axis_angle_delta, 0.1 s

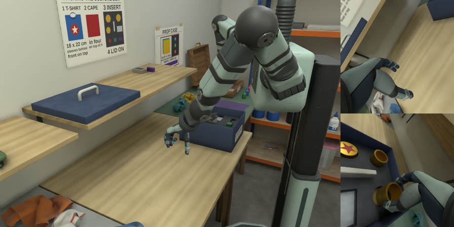R 333 -374 149, 0 1 -100, 93 36 1, 49, tips 13 5 104, 20 66 105, 5 68 105, -9 36 47. L 399 241 221, 0 0 -100, -84 54 0, 66, tips 13 1 105, 20 -78 105, 5 -79 105, -8 -34 55. Base. Camera 293 1046 693, 15 -91 -39, -99 -16 0

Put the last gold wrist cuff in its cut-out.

right position: 0.1 0.2 -0.4; rotation: 1.00 0.08 0.00 0.5; gripper: 3.4; thumb: 0.1 1.3 0.0; index: 0.0 -0.7 -0.1; middle: 0.0 -0.7 -0.2; ring: 0.0 0.0 0.0
left position: 0.0 0.0 0.0; gripper: 6.7; thumb: 0.0 0.0 0.0; index: 0.0 0.0 0.0; middle: 0.0 0.0 0.0; ring: 0.0 0.0 0.0
base: 0.0 0.0 0.0
